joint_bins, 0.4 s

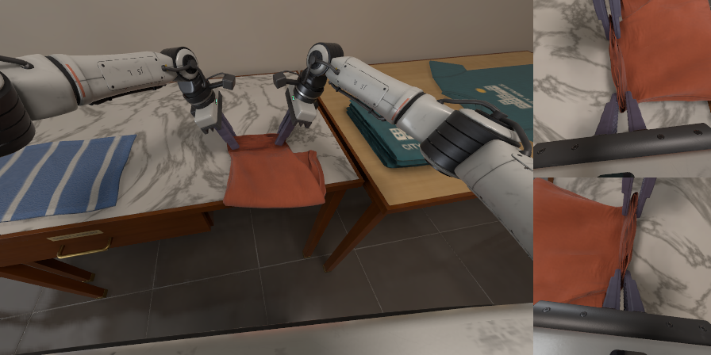R joints 75 18 -69 54 -98 80 -60, 631 -90 203, 10 33 -94, 99 1 11, 7. L joints 94 12 -113 51 -58 61 -60, 631 51 203, 10 -33 -94, -99 0 -10, 16. Torso joints 319. Base. Head -5 52. Camera 145 -7 636, 61 -5 -79, -9 -100 0

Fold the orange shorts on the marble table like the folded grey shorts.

128 124 128 120 128 125 124 45 125 125 128 122 128 127 125 41 128 128 128 128 128 128
